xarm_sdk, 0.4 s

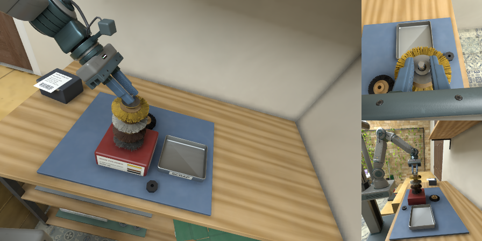R 436 -261 283, -13 -73 -67, -99 17 1, 23. Camera 51 -317 605, 70 -16 -70, -1 -98 22
arm.set_servo_cartesian([436.4, -260.6, 282.5, 179.5, -47.6, -99.2])
arm.set_gripper_position(178)

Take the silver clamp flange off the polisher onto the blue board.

arm.set_servo_cartesian([437.0, -259.5, 324.9, 179.5, -47.6, -99.2])
arm.set_gripper_position(3)
